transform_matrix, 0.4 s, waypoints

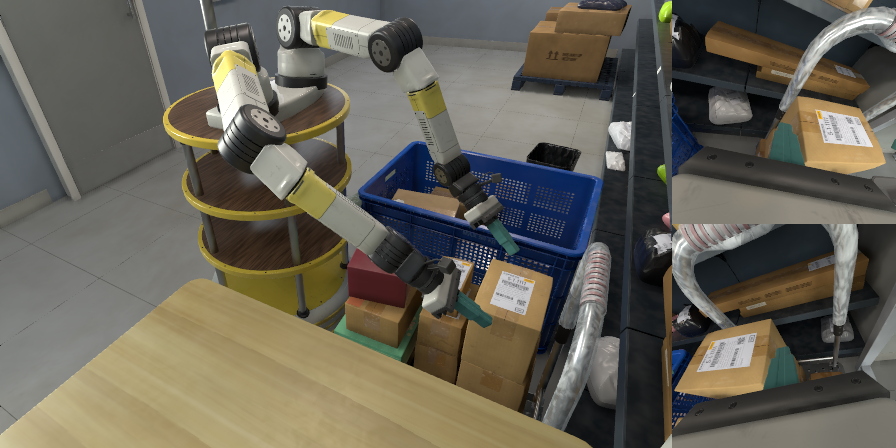R 825 -317 640, 77 21 -60, 16 -98 -13, 0. L 827 -41 639, 76 -24 -60, -19 -97 15, 0. Camera 894 -1003 1343, -43 70 -57, 86 50 -4
right matrix: 0.619 0.165 0.768 0.825 -0.001 -0.978 0.210 -0.317 0.785 -0.131 -0.605 0.640; gripper: 0.000
left matrix: 0.619 -0.193 0.761 0.827 -0.002 -0.970 -0.244 -0.041 0.786 0.149 -0.601 0.639; gripper: 0.000

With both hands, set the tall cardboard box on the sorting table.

right matrix: 0.618 0.164 0.769 0.851 0.000 -0.978 0.209 -0.307 0.786 -0.129 -0.604 0.596
left matrix: 0.618 -0.192 0.762 0.852 -0.001 -0.970 -0.244 -0.053 0.786 0.150 -0.600 0.595
